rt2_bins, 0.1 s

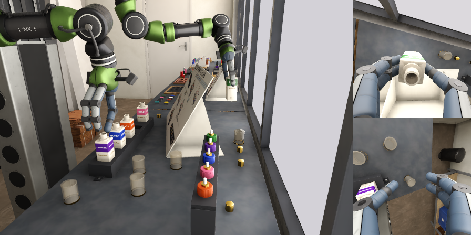R 266 -214 182, 1 -43 -90, 0 -90 43, 52, tips 0 -35 145, 12 34 146, -12 34 146. L 587 292 202, 20 0 -98, 16 -99 3, 35, tips 0 26 144, 12 -26 146, -12 -26 146. Base. Camera 550 -711 377, -18 93 -32, 98 18 -2

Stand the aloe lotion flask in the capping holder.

0 128 128 128 128 128 128 150 128 128 128 128 128 128 128 128 128 118 124 149 127 127 128 215 128 128 128 128 128 128 128 128 128 128 128 128
